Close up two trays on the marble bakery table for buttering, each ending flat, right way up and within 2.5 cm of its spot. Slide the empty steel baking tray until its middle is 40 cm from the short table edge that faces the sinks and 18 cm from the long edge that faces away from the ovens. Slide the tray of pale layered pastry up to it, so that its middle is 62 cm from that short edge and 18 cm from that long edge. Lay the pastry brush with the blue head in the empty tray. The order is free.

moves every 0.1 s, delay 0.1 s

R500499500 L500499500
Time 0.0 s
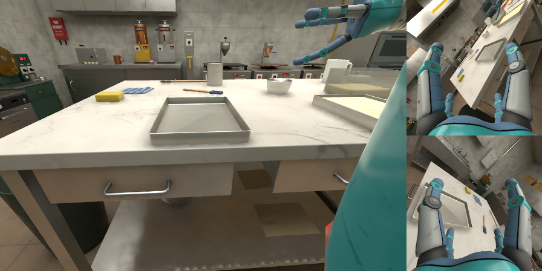C527 R548488347406507533533499594126t500427623i572500623m500572623r428500623e607536279 L418490255555507583583501445126t500573623i573500623m500427623r427500623e411535163

Re508494495
Re519485488
R501499499e526477485
Re527474485
Re525473486
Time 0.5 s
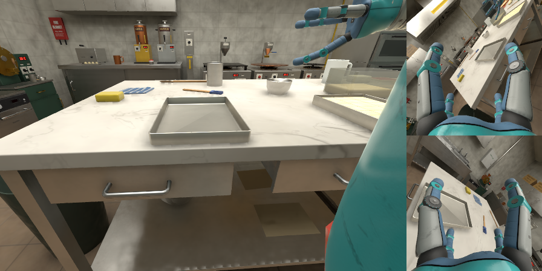C527 R548488347406507533533499594126t500427623i572500623m500572623r428500623e614530276 L418490255555507583583501445126t500573623i573500623m500427623r427500623e411535163

Re523472488
Re520473490
hold
hold
hold
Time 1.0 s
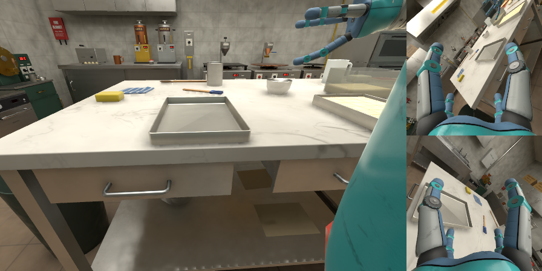C527 R548488347406507533533499594126t500427623i572500623m500572623r428500623e625517270 L418489255555506583583501445126t500573623i573500623m500427623r427500623e411535164

R496501514499504499500e504493508
R491503529498508498500e507486520
R487505541497510498500e508481529
R485506547497512498500
R485506548497513497500
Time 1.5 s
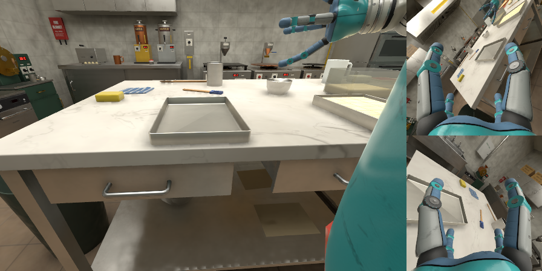C527 R543490363412511546546501589126t500427623i572500623m500572623r428500623e628509282 L418490255555507583583501445126t500573623i573500623m500427623r427500623e411535163

R485506549497514497500
R484506550497514497500
R483506548497513497500e491471545
R484505548497512497500
R486505550497513497500
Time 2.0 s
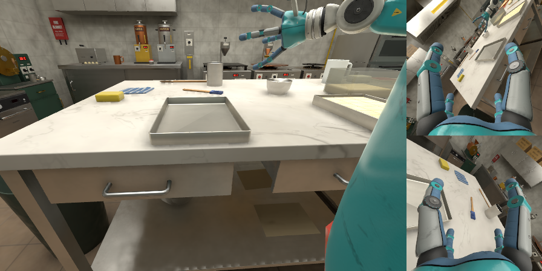C527 R535494388425518563565503576126t500427623i572500623m500572623r428500623e628493301 L418490255555506583583501445126t500573623i573500623m500427623r427500623e411535163

R485505550496514497500
R484506550496514497500
R484506549497514497500
R485506549497514497500
R485506549496513497500
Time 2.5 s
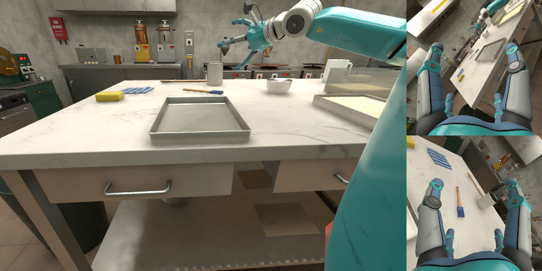C527 R526497416444526579582503557126t500427623i572500623m500572623r428500623e609502323 L418490255555507583583501445126t500573623i573500623m500427623r427500623e411535163

R485507549496513497500
R485507549497513497500
R484508549497513498500
R484511549497513498500
R484516546496511497500
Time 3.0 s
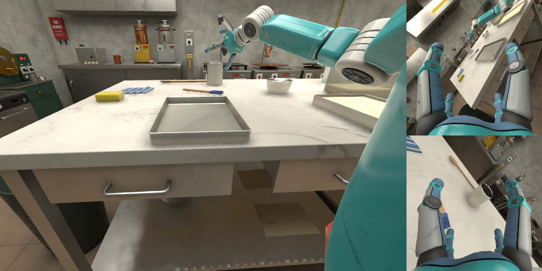C527 R518501444466533588594502535126t500427623i572500623m500572623r428500623e583503340 L418490255555507583583501445126t500573623i573500623m500427623r427500623e411535163

R486525537497508498500
R490533528498506499500
R494533518499503499500
R496526510
R498514503
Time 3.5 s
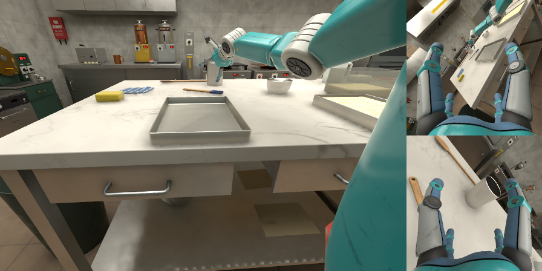C527 R512515461478537590597500524126t500427623i572500623m500572623r428500623e557500347 L418490255555507583583501445126t500573623i573500623m500427623r427500623e411535163

hold
R501499499
hold
hold
hold
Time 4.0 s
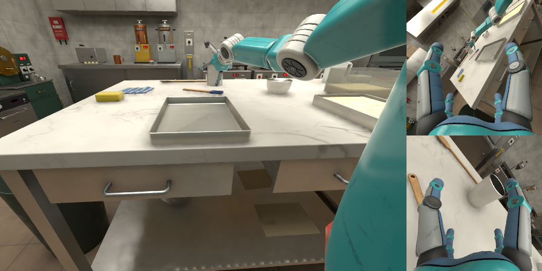C527 R512518461478537590597500524126t500427623i572500623m500572623r428500623e554501347 L418490255555507583583501445126t500573623i573500623m500427623r427500623e411535163

R501497499
hold
hold
hold
R501499501
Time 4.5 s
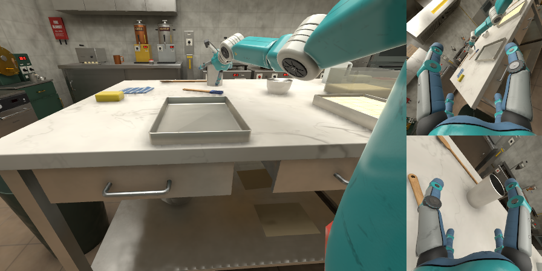C527 R512518461478537590597500524126t500427623i572500623m500572623r428500623e554501347 L418490255555507583583501445126t500573623i573500623m500427623r427500623e411535163

R503499503
R503500503
R504501503
R503501504
R503501504
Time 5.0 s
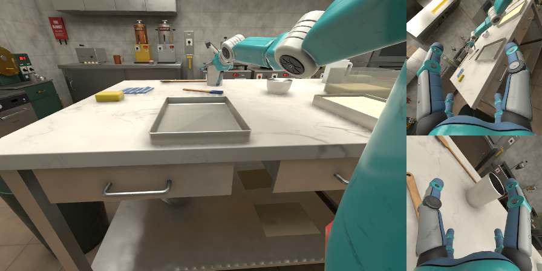C527 R513519463478537590597500524126t500427623i572500623m500572623r428500623e552499348 L418490255555507583583501445126t500573623i573500623m500427623r427500623e411535163

R503501503
R502503501
R501503500
R501504499
R501504499
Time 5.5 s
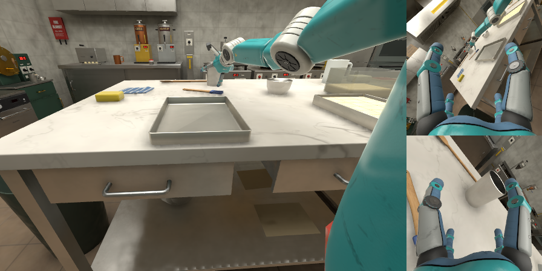C527 R514520464478537590597500524126t500427623i572500623m500572623r428500623e550498348 L418490255555507583583501445126t500573623i573500623m500427623r427500623e411535163

R501505499
R500504500
R500504500
R501504499
R502504499
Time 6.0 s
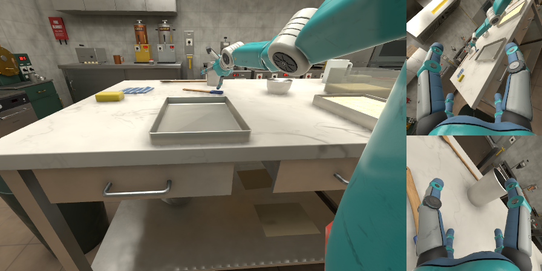C527 R514524464478537590597500524126t500427623i572500623m500572623r428500623e549498348 L418490255555507583583501445126t500573623i573500623m500427623r427500623e411535163

R501504499
R500504499
R500504499
R501504500
R501498500
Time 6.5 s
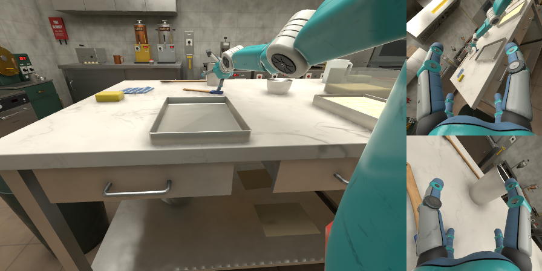C527 R514527465478537590597500524126t500427623i572500623m500572623r430500624e548499348 L418490255555506583583501445126t500573623i573500623m500427623r427500623e411535164

hold
Rr497500499
hold
hold
hold
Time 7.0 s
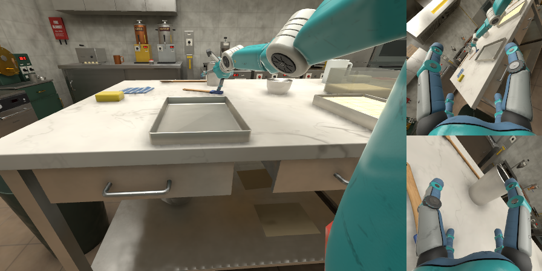C527 R514526464478537590597500524126t500427623i572500623m500572623r428500623e548498347 L418490255555506583583501445126t500573623i573500623m500427623r427500623e411535163

R498499496
R497498492
R496498486498498499500
R493498481495496499500
R488499477492495498500
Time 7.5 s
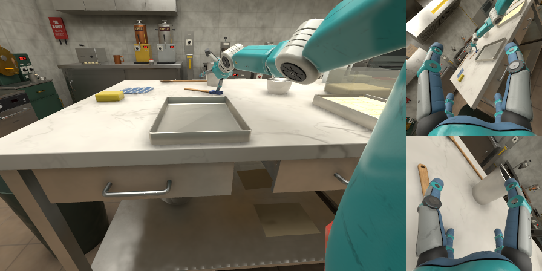C527 R512526459476541588596500527126t500427623i572500623m500572623r428500623e556503346 L418490255555507583583501445126t500573623i573500623m500427623r427500623e411535163

R483499476491494498500
R478500477491494497500
R476500479491494497500
R476500483492495498500
R481500488494496498500
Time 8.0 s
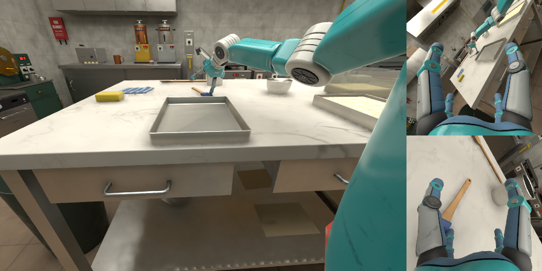C527 R501527448470555578593500536126t500427623i572500623m500572623r427500623e559504346 L418490255555507583583501445126t500573623i573500623m500427623r427500623e411535163

R490500494
R498498498499499500500
hold
R501498500
R500498500500500499500t500504500i496500500m500496500r505500500
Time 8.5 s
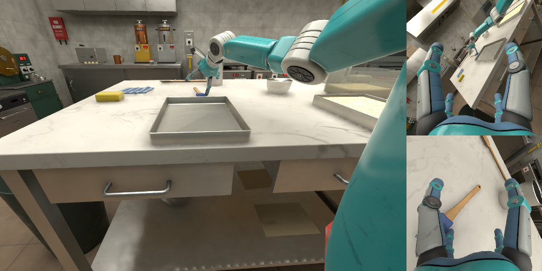C527 R497527445469558575592500539126t500427623i572500623m500572623r427500623e556503346 L418490255555507583583501445126t500573623i573500623m500427623r427500623e411535163

R500492500500498497500t500512500i488500500m500488500r512500500
R500487500501497495500t500512500r512500500
R498488500501496493500t500510499i490500499m500490499r511500499
R497494500501495492500t500506499i490500499m500490499r511500499
R498497500501494492500t500505500i489500500m500489500r511500500
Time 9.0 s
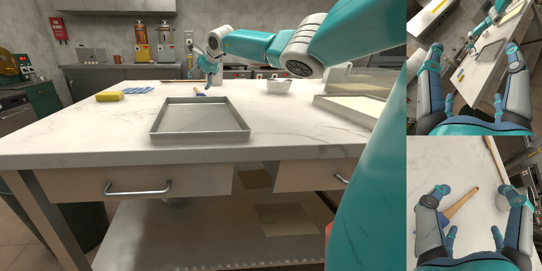C527 R497524445470560574590491543105t500441623i559500623m500559623r442500623e555500347 L418490255555507583583501445126t500573623i573500623m500427623r427500623e411535163

R499498500501494491500t500505500i488500500m500488500r512500500
R499499500501495491500t500506500i487500500m500487500r513500500
R498499501501495492500t500507500i488500500m500488500r511500500
R497500500501495492500t500508500i495500500m500495500r505500500
R497500500502495491500t500509500i496500500m500496500r504500500
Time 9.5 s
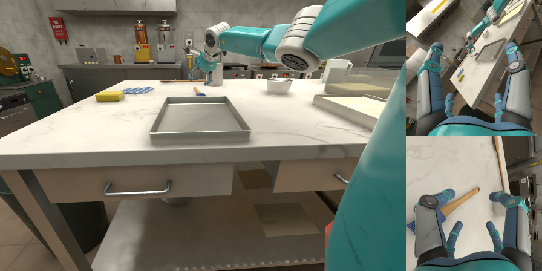C527 R496524446473564572582476552079t500450623i542500623m500542623r458500623e553497348 L418490255555507583583501445126t500573623i573500623m500427623r427500623e411535163

R498500500502494491500t500509500
R498500500501494491500t500501500i494500499m500494499r506500499
R498500500501495492500t500509499i482500496m500482496r518500496
R498501500501495492500t500503500i497500500m500497500r503500500
R498501500501495491500t500511498i490500498m500490498r510500498
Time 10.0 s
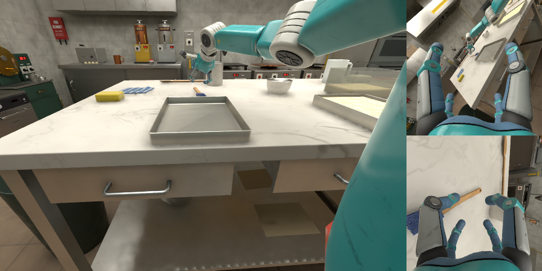C527 R494525446477566571570460560055t500462623i530500621m500530621r471500621e549494349 L418490255555507583583501445126t500573623i573500623m500427623r427500623e411535163

R498502500501495491500t500499501i509500502m500509502r491500502
R498503500501495491500
R498503500501494492500t500496501
R498506500501494492500
R499509500502495492500
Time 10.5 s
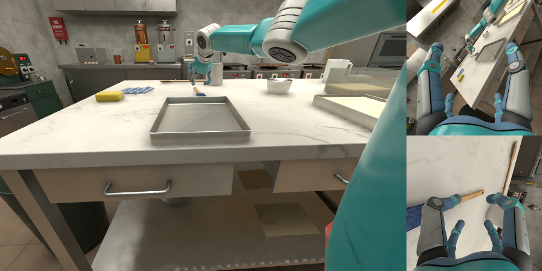C527 R493528447480568571557449565063t500462623i538500623m500538623r463500623e545493349 L418490255555507583583501445126t500573623i573500623m500427623r427500623e411535163

R499514500501497494500
R500517500500498496500
R500511499
hold
hold
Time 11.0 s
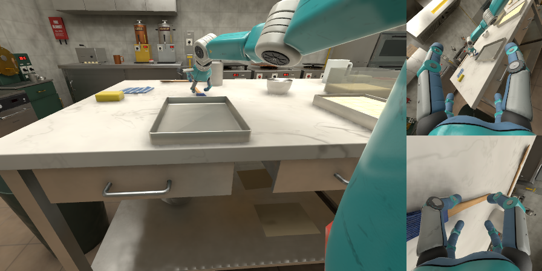C527 R492535447482569571550444567064t500462623i538500623m500538623r462500623e541494348 L418490255555507583583501445126t500573623i573500623m500427623r427500623e411535163

R501498500
hold
hold
R501499499
R502499497
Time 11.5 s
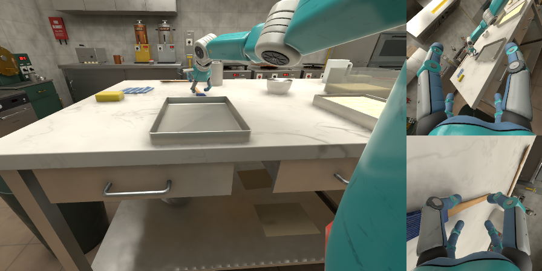C527 R492535447482569571550444567064t500462623i538500623m500538623r462500623e541494348 L418490255555507583583501445126t500573623i573500623m500427623r427500623e411535163

R502500496
R503500495
R502500494
R502500494
R502500494e508508498
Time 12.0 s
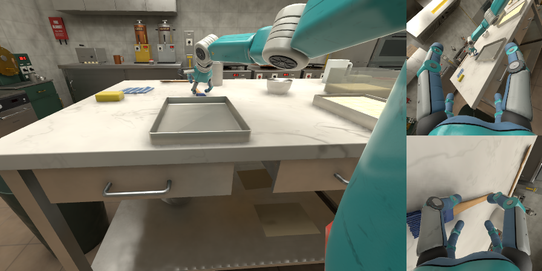C527 R493535444482569571550444567064t500462623i538500623m500538623r462500623e545496348 L418490255555507583583501445126t500573623i573500623m500427623r427500623e411535163

R502502496
R501504498
R501504500
R501505500
R501498500
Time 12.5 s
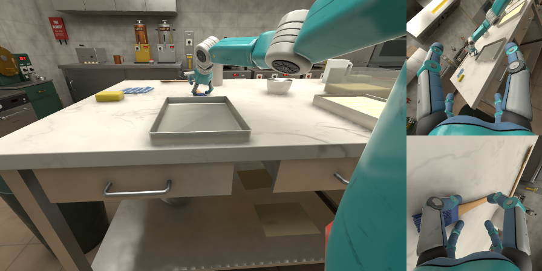C527 R493537443482568571550444566062t500463623i538500623m500538623r462500623e547499347 L418489255555506583583501445126t500573623i573500623m500427623r427500623e411535164

Rt500497501
hold
hold
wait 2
R501499499501500500500t500505500i495500500m500495500r505500500
R502500500
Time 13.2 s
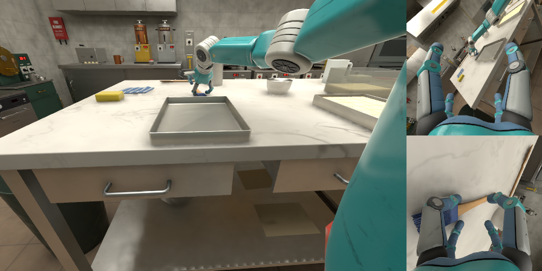C527 R493537443482569571550444567064t500462623i538500623m500538623r462500623e547498347 L418489255555507583583501445126t500573623i573500623m500427623r427500623e411535163

Rt500505500i495500500m500495500r505500500
R501499500t500506500i495500500m500495500r505500500
R501500499t500506500i495500500m500495500r505500500
Rt500506500i495500500m500495500r505500500
R501500500t500506500i495500500m500495500r505500500
